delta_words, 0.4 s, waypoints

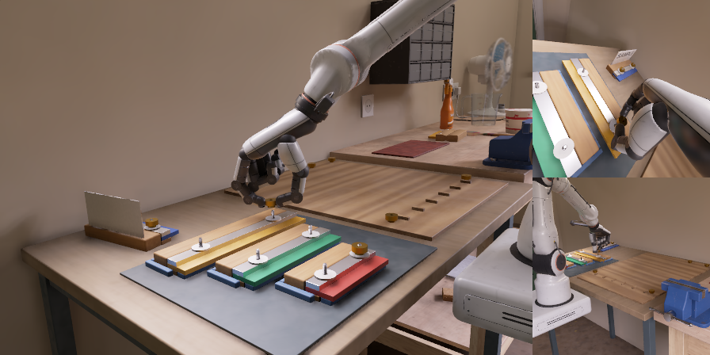R -1 263 830, 1 100 0, -97 1 22, 8, tips 24 45 154, 25 86 156, 9 64 89, -14 61 79, -31 59 72. Camera 317, -1 24 97, 100 4 0

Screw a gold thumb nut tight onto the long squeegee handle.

R left 1 down 3 near 1 tipaway 0 close 8t501506498i501494497m500500500r500500500l501500500
